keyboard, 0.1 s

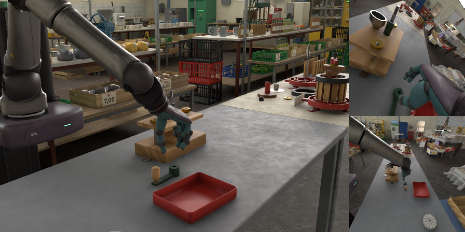R -9 362 936, -1 100 -1, 80 1 60, 43, tips 15 17 124, 25 75 125, 6 76 125, -10 41 59, -22 41 53. Base. Camera 446, 0 28 96, 100 1 0

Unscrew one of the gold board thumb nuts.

> a2 r8 w5 e7 little 0 1 -1
